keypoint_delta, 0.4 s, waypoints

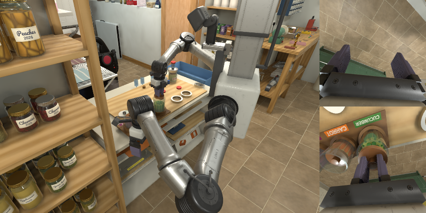R -2 590 1038, -1 100 0, 77 0 64, 21. L -65 533 534, 0 100 0, 38 0 92, 94. Base. Camera 756, 0 56 83, 100 0 0

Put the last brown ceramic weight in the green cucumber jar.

R500540500509499507490499492 L500500500 B500500500
